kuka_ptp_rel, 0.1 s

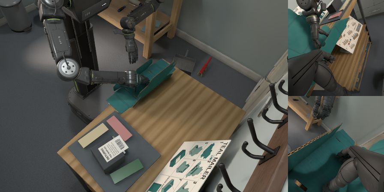R joints 53 31 -82 82 90 -47 -51, 473 -39 834, 0 1 -100, 1 100 1, 72, tips 12 -3 105, 17 82 106, 2 82 104, -10 83 102, -24 83 88. L joints 39 48 -92 137 9 -71 63, 291 72 868, -6 4 -100, -83 55 7, 81, tips 14 10 103, 18 -89 104, 4 -90 105, -11 -90 102, -24 -88 86. Torso joints 800. Base. Camera 928 -659 1868, -31 47 -83, 77 64 7

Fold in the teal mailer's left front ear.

R: PTP_REL {A1 0.11, A2 -0.45, A3 -0.63, A4 1.61, A5 -2.31, A6 0.76, A7 3.91}
R: GRIP(72.3)
L: PTP_REL {A1 -0.08, A2 0.05, A3 -0.05, A4 0.11, A5 -0.17, A6 -0.04, A7 0.05}
